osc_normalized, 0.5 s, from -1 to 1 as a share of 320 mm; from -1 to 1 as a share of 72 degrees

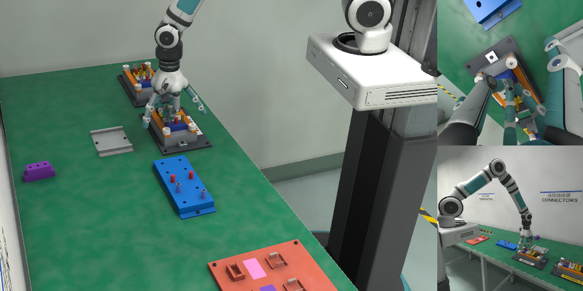R 544 -176 91, 0 0 -100, 24 -97 0, 4, tips 0 -10 145, 89 -29 145, 7 9 146, -6 8 146, -96 -32 142. Base. Camera 797 1233 884, -23 -81 -53, -97 26 3

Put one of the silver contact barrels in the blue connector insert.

[0.000, 0.000, -0.015, 0.000, 0.000, 0.000, 0.77, 0.000, 0.000, 0.000, 0.000, 0.000, 0.000, -0.002, 0.000, -0.003, 0.000, 0.000, 0.000, 0.000, 0.000, 0.000, 0.000, 0.000, 0.000]
